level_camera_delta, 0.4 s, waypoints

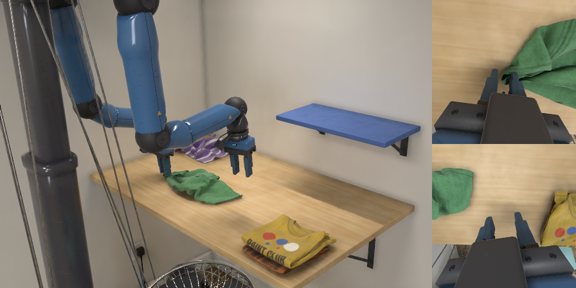R 63 653 1513, 8 99 7, 82 -3 -58, 40. L -236 783 1848, 7 100 6, 60 1 -80, 24. Base. Camera 815, -1 34 94, 100 4 0

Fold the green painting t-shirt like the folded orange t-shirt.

R470504535497449497497 L500467504499492500500 B500500500
